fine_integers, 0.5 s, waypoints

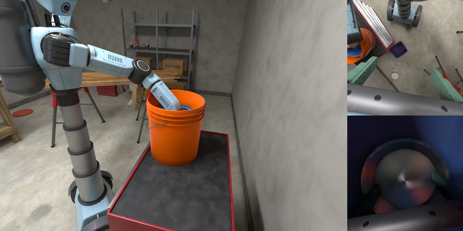R 461 -368 37, -2 19 -98, 99 12 0, 106. L 289 80 759, 0 0 -100, 0 100 0, 110. Camera 26 -1038 628, 47 76 -45, 86 -52 3
46063,-36807,3686,-19888,-22373,-1933,10631,28925,8040,75896,-5,31415,-19,11000

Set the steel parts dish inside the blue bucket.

45987,-36800,3524,-19835,-22314,-1947,9032,28950,7992,75893,-5,31416,-13,11000
